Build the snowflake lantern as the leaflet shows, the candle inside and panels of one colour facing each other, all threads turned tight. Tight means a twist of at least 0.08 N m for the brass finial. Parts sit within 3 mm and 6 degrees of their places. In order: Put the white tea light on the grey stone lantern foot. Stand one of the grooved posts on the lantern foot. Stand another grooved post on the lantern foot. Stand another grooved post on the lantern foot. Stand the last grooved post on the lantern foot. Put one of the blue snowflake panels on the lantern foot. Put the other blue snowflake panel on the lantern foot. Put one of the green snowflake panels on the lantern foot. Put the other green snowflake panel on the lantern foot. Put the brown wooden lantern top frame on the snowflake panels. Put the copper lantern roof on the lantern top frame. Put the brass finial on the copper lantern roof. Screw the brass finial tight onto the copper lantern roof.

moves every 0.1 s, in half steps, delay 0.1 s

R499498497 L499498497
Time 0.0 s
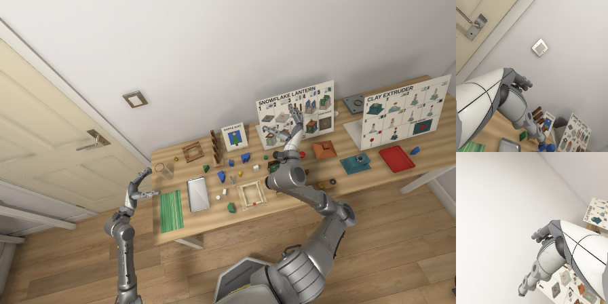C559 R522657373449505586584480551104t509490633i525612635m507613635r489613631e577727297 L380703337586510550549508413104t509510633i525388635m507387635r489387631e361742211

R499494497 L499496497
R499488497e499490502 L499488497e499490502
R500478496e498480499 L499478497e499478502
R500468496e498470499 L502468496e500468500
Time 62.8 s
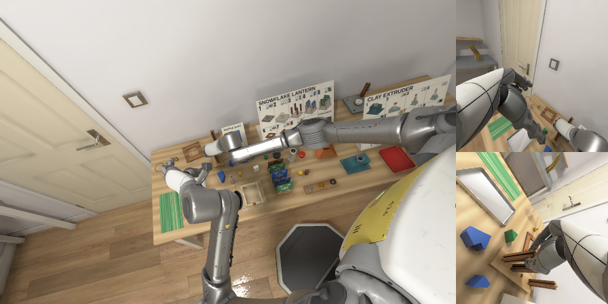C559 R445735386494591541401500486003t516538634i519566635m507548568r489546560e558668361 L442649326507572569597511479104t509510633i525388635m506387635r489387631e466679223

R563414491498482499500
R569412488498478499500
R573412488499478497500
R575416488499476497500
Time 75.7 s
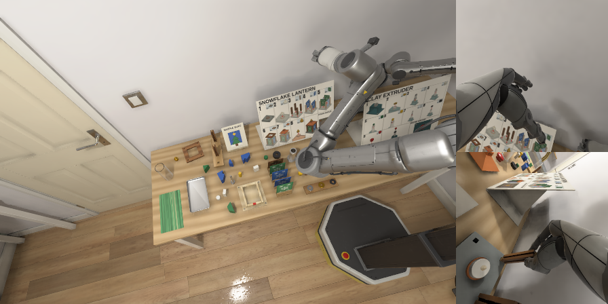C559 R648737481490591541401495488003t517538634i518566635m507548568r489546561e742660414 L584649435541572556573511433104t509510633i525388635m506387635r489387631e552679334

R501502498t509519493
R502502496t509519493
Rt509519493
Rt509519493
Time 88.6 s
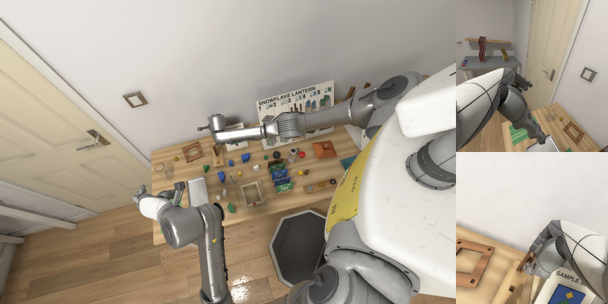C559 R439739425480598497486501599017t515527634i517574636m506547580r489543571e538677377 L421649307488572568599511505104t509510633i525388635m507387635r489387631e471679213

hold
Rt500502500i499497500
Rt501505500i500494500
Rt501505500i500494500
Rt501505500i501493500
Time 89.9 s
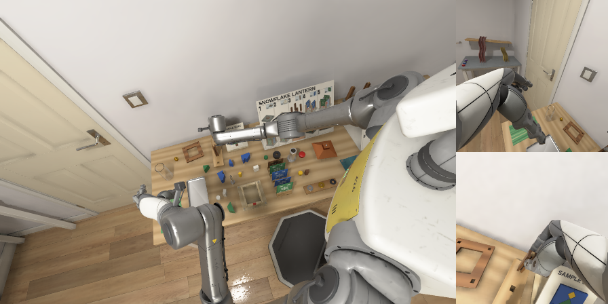C559 R439740425480598497486500599004t516535634i517563635m507547577r489543568e538677377 L421649306488572568599511505104t509510633i525388635m506387635r489387631e471679213

Rt502520493m500500497r500500497
Rt502520493m500500497r500500497
Rt502521493m500500497r500501497
R504494500t502521493m500500497r500501497
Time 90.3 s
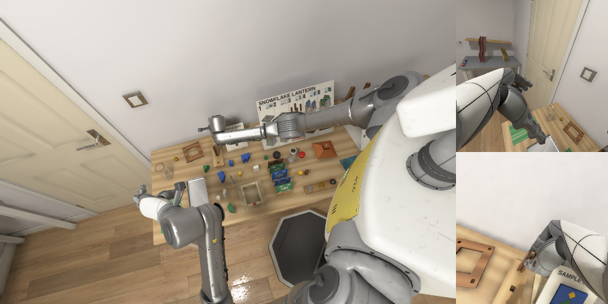C559 R439740425479598497486500599004t516535634i517563635m507547574r489543565e538677377 L421649306488572568599511505104t509510633i525388635m506387635r489387631e471679213

R504478500t502521493m500500497r500501497
R504462500500498500500t502521493m500500497r500501498
R508450493500488500500t502521493m500500497
R514446485500478500500t502521493m500501498r500502499
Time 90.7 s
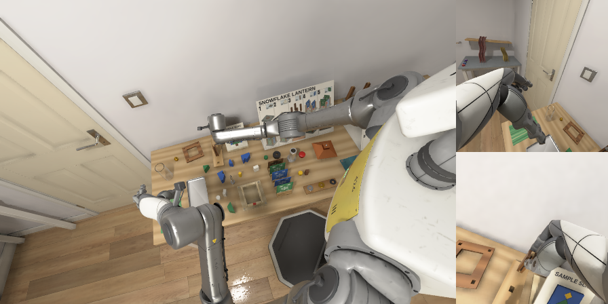C559 R439735425479598497485500599004t516535634i517563636m507548570r489545561e541678379 L421649306488572568599511505104t509510633i525388635m507387635r489387631e471679213

R521448481500470500500t502521493
R522454478500464500500t502520493e548510533
R525456477500460500500t501520493
R525456477498460499500t501520493
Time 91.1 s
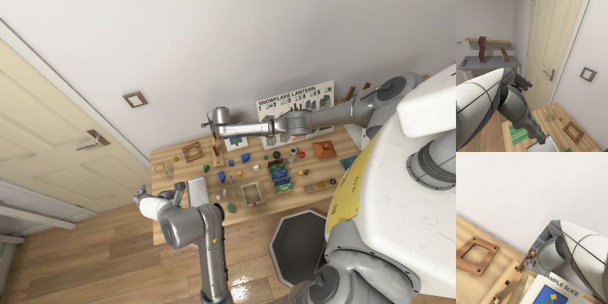C559 R442725421480598493466500594004t516535634i517563636m507549568r489547560e549681383 L421649306488572568599511505104t509510633i525388635m506387635r489387631e471679213

R523456476497460501500t501520493
R522454475497460501500t501520493
R523456476498460499500t501520493
R523458476500460500500t501520493
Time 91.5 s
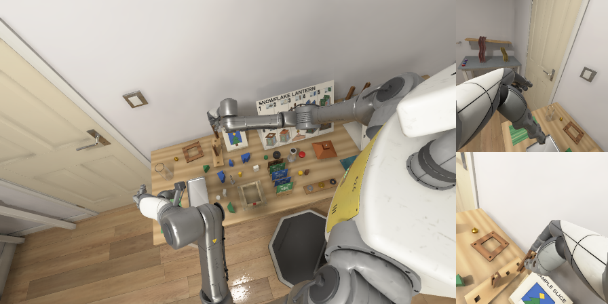C559 R447715415483598487438500578004t516535634i517563636m507549568r489547560e560681392 L421649307488572568599511505104t509510633i525388635m507387635r489387631e471679213

R523460476500460500500t501520493
R521462477498462499500t501520493e524476541
R522464475498460499500t501520493
R522466475497460501500t501520493
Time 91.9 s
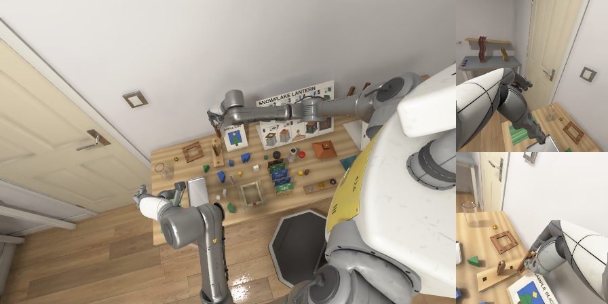C559 R451708410487598484420499560004t516535634i517563636m507549568r489547560e565679398 L421649307488572568599511505104t509510633i525388635m507387635r489387631e471679213

R523468476497460501500t501520493
R523468476498460499500t501520493
R522470475498460499500t501520493
R522472475498462499500t501520493
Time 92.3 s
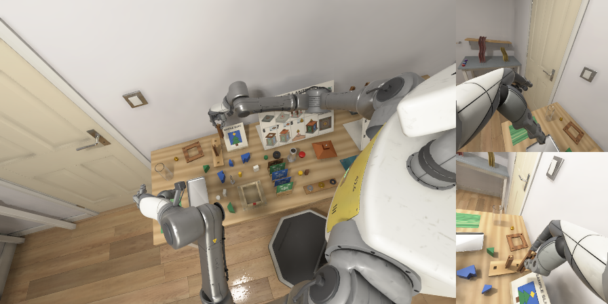C559 R457701404493598481405499531004t516535634i517563636m507549568r489547560e571672407 L421649307488572568599511505104t509510633i525388635m506387635r489387631e471679213

R522472475498462499500t501520493
R522474475498460499500t501520493
R522476475498460499500t501520493
R522476475498460499500t501520493
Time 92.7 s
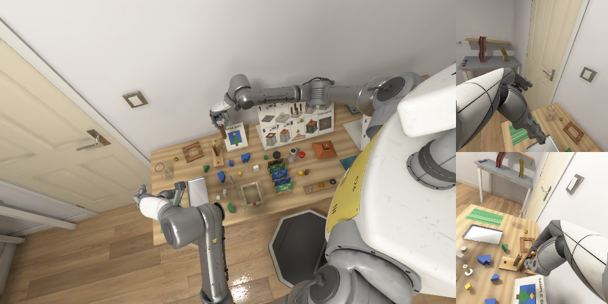C559 R461696399499598480400500503004t516535634i517563636m507549568r489547560e573666413 L421649307488572568599511505104t509510633i525388635m507387635r489387631e471679213

R520478474497460501500t501520493
R520480474498462499500t501520493
R522480475498462499500t501520493
R522480475498460499500t501520493
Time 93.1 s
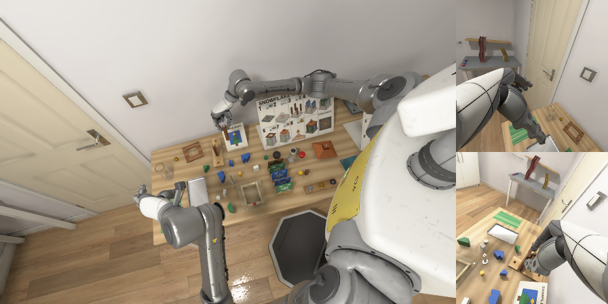C559 R466692394505598481403500475004t516535634i517563636m507549568r489547560e573661417 L421649307488572568599511505104t509510633i525388635m507387635r489387631e471679213

R521482472498460499500t501520493
R520482474498462499500t500520493
R522482475498462499500t500520493
R521484477498464499500t500520493
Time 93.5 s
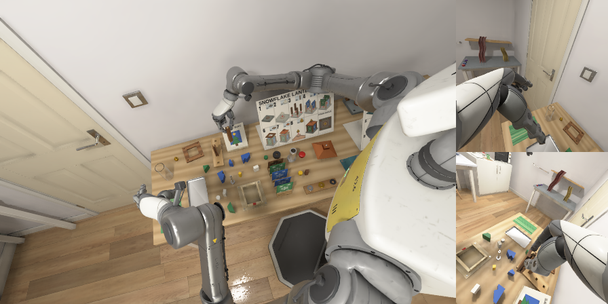C559 R470688388511598482414500449004t516535634i517563636m507549568r489547560e570657419 L421649307488572568599511505104t509510633i525388635m506387635r489387631e471679213

R514488480498472499500t500520493
R512492486500480500500t500520493
R506494492500488500500t500520493i504479491
Rt500520493
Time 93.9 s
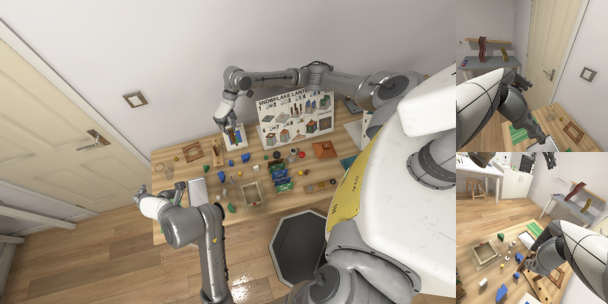C559 R473687385513598484425500434004t516535634i517563636m507549568r489547560e569655419 L421649307488572568599511505104t509510633i525388635m507387635r489387631e471679213

Rt500520493
R503498499t500520493i503480492
Rt500520493
Rt500520493
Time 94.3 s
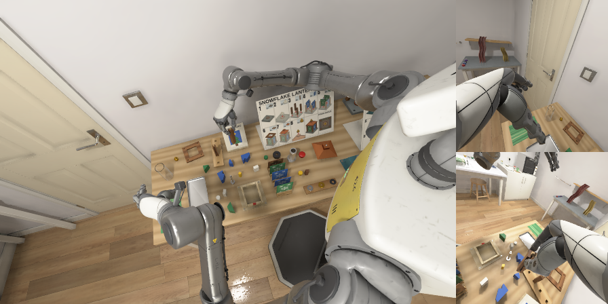C559 R473686385514598485426500433004t516535634i517563635m507549568r489547560e568655419 L421649307488572568599511505104t509510633i525388635m506387635r489387631e471679213

R504498497t500520493
Rt500520493
R502498496t500520493
Rt500520493
Rt500520493
Rt500520493
Rt500520493 B499498499
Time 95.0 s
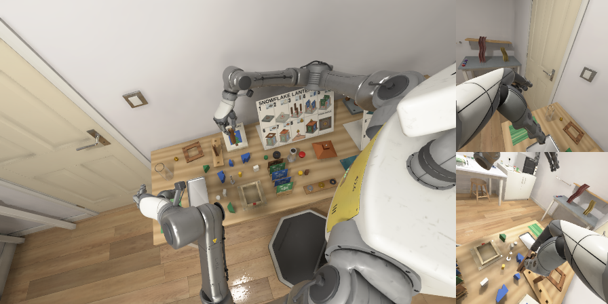C559 R473686384514598484426500433004t516535634i517563635m507549568r489547560e568655419 L421649307488572568599511505104t509510633i525388635m507387635r489387631e471679213

Rt500520493 B496493494
Rt500520493 B491485488
Rt500520493 B486477482
R513498506t500520493 B482470476
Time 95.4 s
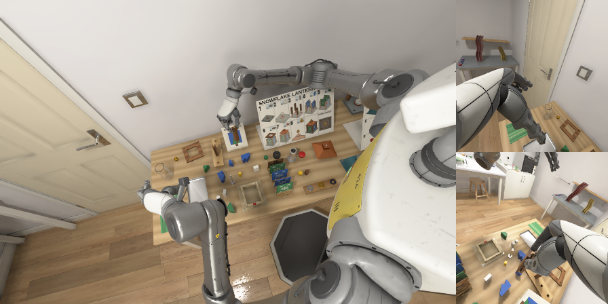C559 R479686389514598484424500435004t516535634i517563635m507549568r489547560e574655421 L425650312490572569599511503104t509510633i525388635m506387635r489387631e473679217

Rt500520493 B478464470
Rt500520493 B473458465
Rt500520493 B469452461
Rt500520493 B467448458
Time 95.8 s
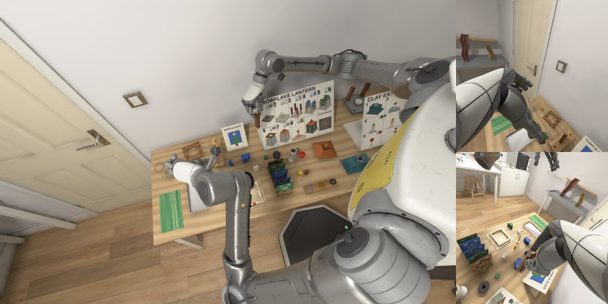C559 R508686407512598483419500442004t516535634i517563635m507549568r489547560e602655429 L447649336496572569599511494104t509510633i525388635m506387635r489387631e484679234

Rt500520493 B465444455
Rt500520493 B463442452
Rt500520493 B462440450
Rt500520493 B462440450
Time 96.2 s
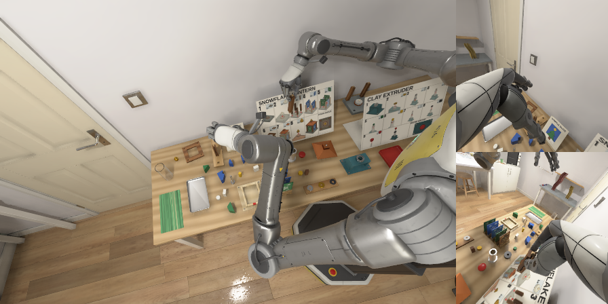C559 R552686428510598481411500454004t516535634i517563635m507549568r489547560e647655437 L482649365506572569597511480104t509510633i525388635m506387635r489387631e504679259

Rt500520493 B462440452
Rt499520493 B463442453
Rt499520493 B464445455
Rt499520493 B467449458
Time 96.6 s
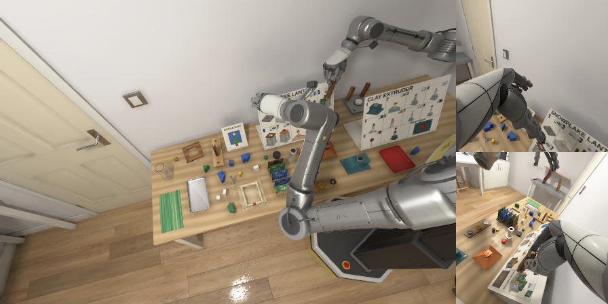C559 R607686444506598480405499468005t516535634i517563635m507549568r489547560e708655437 L529649394516572567593511465104t509510633i525388635m507387635r489387631e536679288

R496498496501500498500t499520493 B471453462
Rt499520493 B474459466
Rt499520493 B478465471
Rt499520493 B483471476
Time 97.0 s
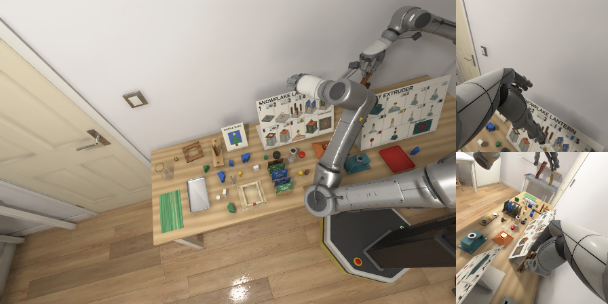C559 R640686449505598480403500477005t516535634i517563635m507549568r489547560e735655434 L557649406522573565589511457104t509510633i525388635m507387635r489387631e552679299

Rt499520493 B488479483
Rt499520493 B492487490
Rt499520493 B496494495
Rt499520493
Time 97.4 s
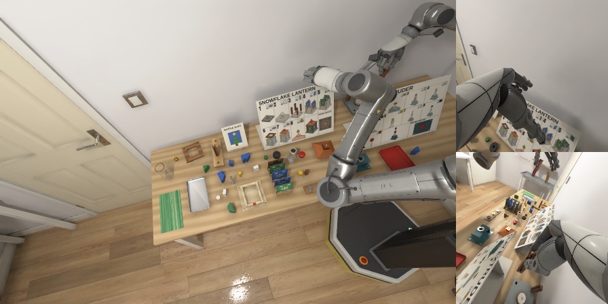C559 R656686451504598479402500482005t516535634i517563635m507549568r489547560e753655431 L571649412525572564587511453104t509510633i525388635m507387635r489387631e563679306

Rt499520493
Rt499520493
Rt499520493
Rt499520493
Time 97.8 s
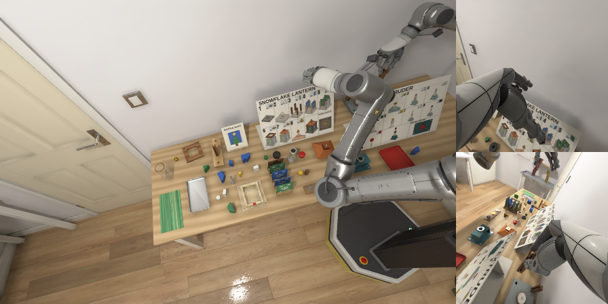C559 R655686451504598480402500482004t516535634i517563635m507549568r489547560e754655430 L570649412526572564587511452104t509510633i525388635m506387635r489387631e564679306

Rt499520493
Rt499520493
Rt499520493
Rt499520493
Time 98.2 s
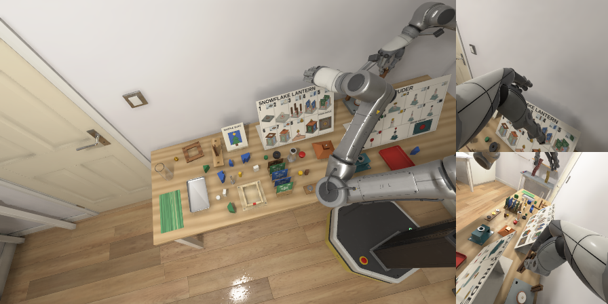C559 R655686451504598480402500482004t516535634i517563635m507549568r489547560e754655430 L571649412526572564587511452104t509510633i525388635m506387635r489387631e564679306

Rt499520493
R500510500t499520493
R497534505t499520493
R494562513t499520493
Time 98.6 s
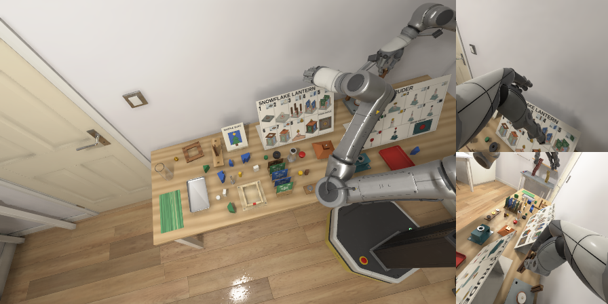C559 R655690451504598479402500482005t516535634i517563635m507549568r489547560e754656430 L571649411526572564587511452104t509510633i525388635m506387635r489387631e564679306

R491584518t499520493
R490598520501498503500t499520493
R490604520t499520493
R491604518t499520493
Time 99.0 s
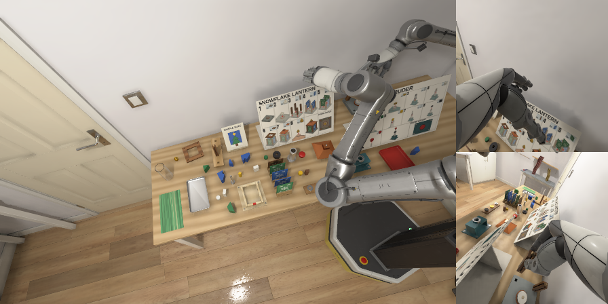C559 R653707455504598479402499481005t516535634i517563635m507549568r489547560e750661428 L571649412526572564587511452104t509510633i525388635m506387635r489387631e564679306

R493602514502500501500t499520493
R496594509t499520493
R499578502502500501500t498520493
R501556498t498520493
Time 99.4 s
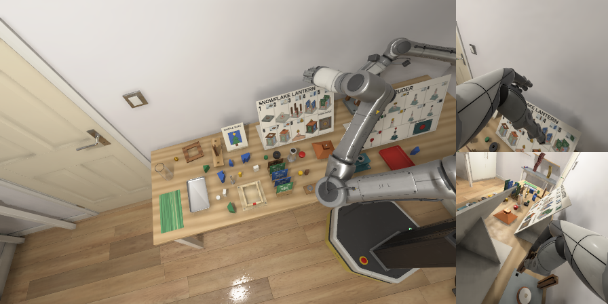C559 R651728458503598478402499481005t516535634i517563635m507549568r489547560e743668424 L571649412526572564587511452104t509510633i525388635m507387635r489387631e564679306

R501538498t498520493
R501520498t498520493
Rt498520493
Rt498520493
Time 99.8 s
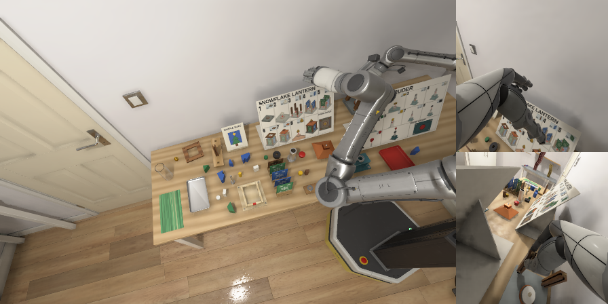C559 R651735458503598479402499481005t516535634i517563635m507549568r489547560e740670422 L571649412526572564587511452104t509510633i525388635m506387635r489387631e564679306

R501498498t498520493
Rt498520493
Rt498520493
R502498501t498520493
Rt498520493
R503500499t498520493
Rt498520493
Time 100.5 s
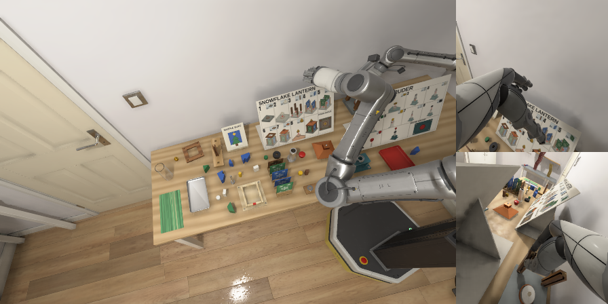C559 R651736459503598479402499481005t516535634i517563635m507549568r489547560e740670422 L571649412526572564587511452104t509510633i525388635m506387635r489387631e564679306

R501502498t498520493
Rt498520493
R501500498t498520493
R501500498t498520493
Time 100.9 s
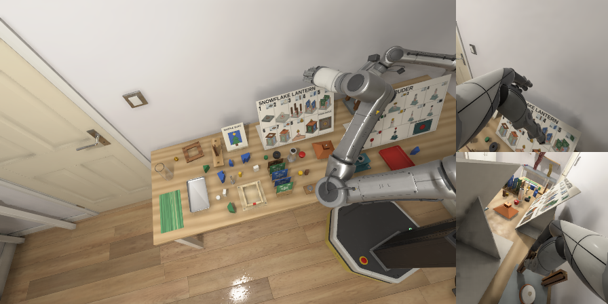C559 R651736459503598479402499481005t516535634i517563635m507549568r489547560e739671422 L571649412526572564587511452104t509510633i525388635m506387635r489387631e564679306

Rt498520493
R501500498t498520493
R501502498t498520493
R501502498t498520493
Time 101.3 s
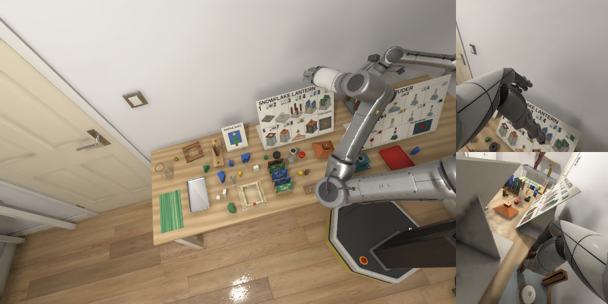C559 R651737459503598479402499481005t516535634i517563635m507549568r489547560e739671422 L571649412526572564587511452104t509510633i525388635m506387635r489387631e564679306

R502502496t498520493
Rt498520493
Rt498520493
Rt498520493
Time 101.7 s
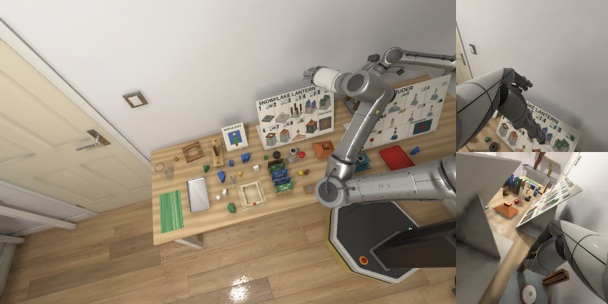C559 R651738459503598479402499481005t516535634i517563635m507549568r489547560e739671421 L571649412526572564587511452104t509510633i525388635m506387635r489387631e564679306

Rt498520493
Rt498520493
R503500499t498520493
R503506499t498520493
R501510498t497520493
R501510498t497520493
R499506497t497520493
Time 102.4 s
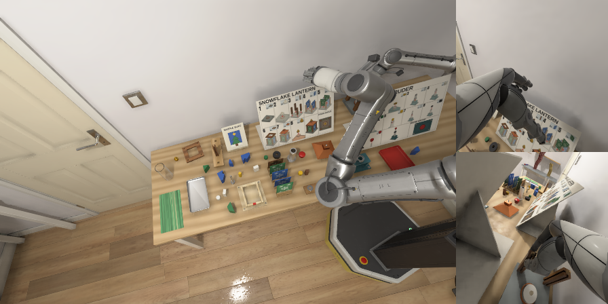C559 R652739459503598479402499481005t516535634i517563635m507549568r489547560e739671421 L571649412526572564587511452104t509510633i525388635m507387635r489387631e564679306

Rt497520493
Rt497520493
Rt497520493
R503500499t497520493
Rt498510497i502489497
Rt500501500i500499500
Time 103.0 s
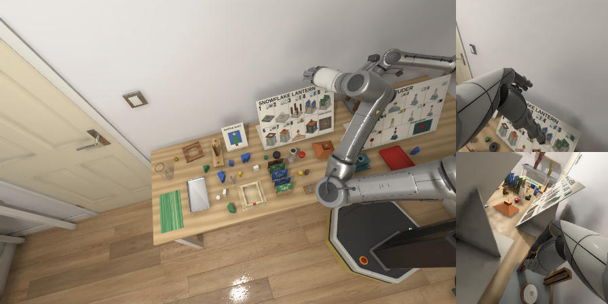C559 R651740459503598479402499481005t516535634i517563636m507549568r489547560e738672421 L571649411526572564587511452104t509510633i525388635m506387635r489387631e564679306

Rt500499500i500501500
hold
Rt500500499i500501499
Rt500499500
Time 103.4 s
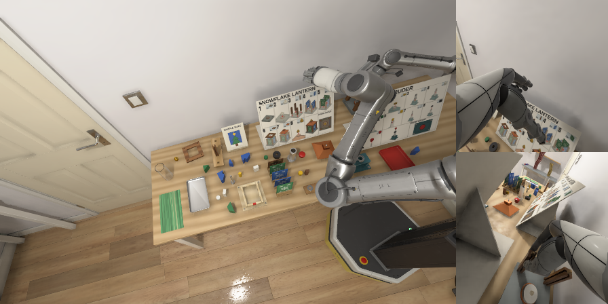C559 R651740459503598479402499481008t516533634i517565636m507549568r489547560e738672421 L571649412526572564587511452104t509510633i525388635m506387635r489387631e564679306

Rt499496500i499505500m500500501
Rt499492500i499510500m500501504r500498505
Rt499494500i499508500m499499507r500497507
Rt500498500i500504500m499499504r500497507
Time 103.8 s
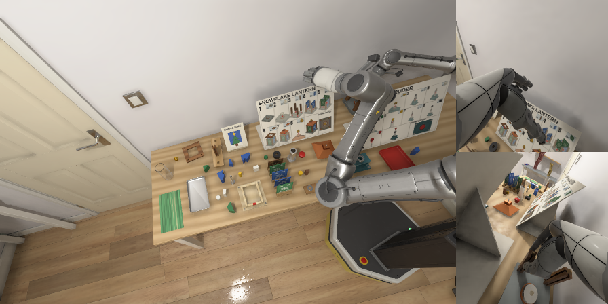C559 R651740459503598479402499481017t515527634i516572635m507549571r489545563e738672421 L571649412526572564587511452104t509510633i525388635m506387635r489387631e564679306

Rt500501500m499498506r500499506
hold
Rm500500505r500500503
hold
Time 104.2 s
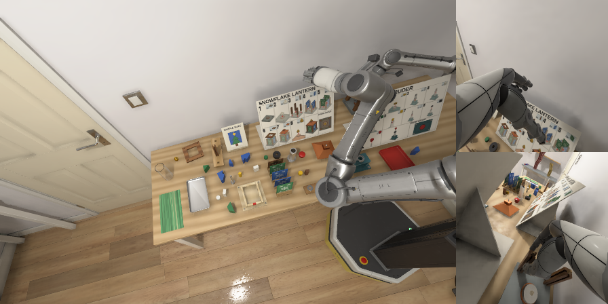C559 R651740459503598479402499481017t515527634i516574635m506547577r489543570e738672421 L571649412526572564587511452104t509510633i525388635m506387635r489387631e564679306

Rm500500502
hold
Rm500500501
R501486498
R500464500
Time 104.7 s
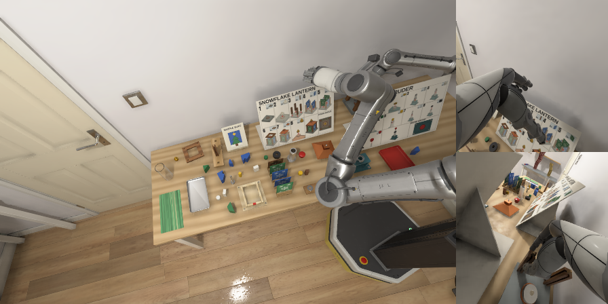C559 R651740459503598479402499481017t515527634i516574635m507547580r489543571e738672421 L571649412526572564587511452104t509510633i525388635m506387635r489387631e564679306

R502442501
R503426499
R504414493
R504404487
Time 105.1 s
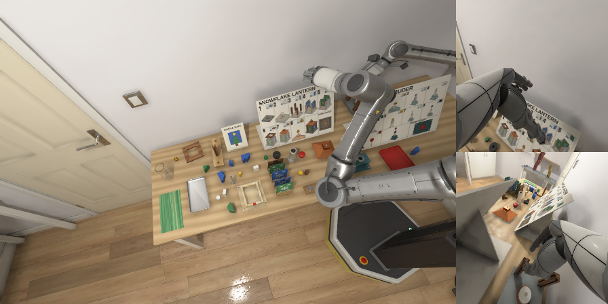C559 R651727459503598480402499481017t515527634i516574635m507547580r489543571e742669423 L571649412526572564587511452104t509510633i525388635m507387635r489387631e564679306

R505404480
R506406479
R505418482
R503438486
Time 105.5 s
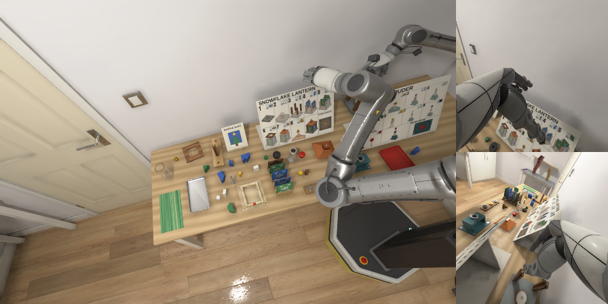C559 R652707455503598480402499481017t515527634i516574635m507547580r489543571e748664426 L571649411526572564587511452104t509510633i525388635m507387635r489387631e564679306

R502462492
hold
R502496496
hold
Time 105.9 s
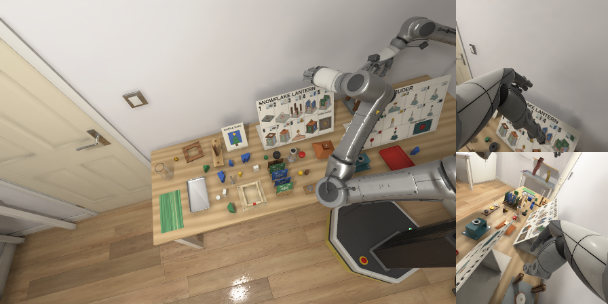C559 R652701454503598479402499481017t515527634i516574635m507547580r489543571e750661428 L571649412526572564587511452104t509510633i525388635m506387635r489387631e564679306

hold
B500501500
B502505502
B504510504
R496498498 B507516507
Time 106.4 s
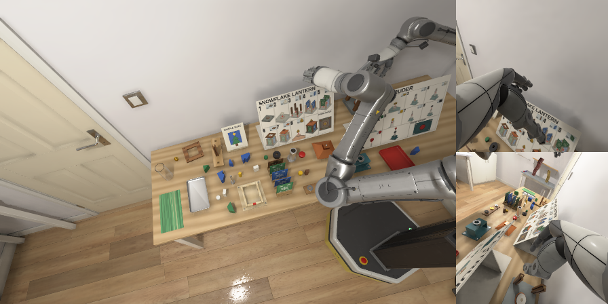C559 R652701454503598479402499481017t515527634i516574635m507547580r489543571e749661428 L570649411525572564587511453104t509510633i525388635m507387635r489387631e563679305

B509522509
B511527511
B513533514
B515538516
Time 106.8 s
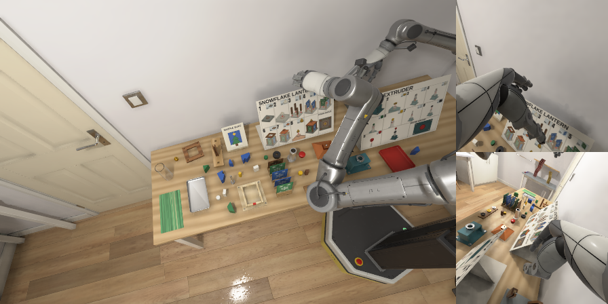C559 R638701452503598479402499478017t515527634i516574635m507547580r489543571e736661428 L558649407524572565589511455104t509510633i525388635m506387635r489387631e554679301

B517542517
B519546519
B520551521
B521555523
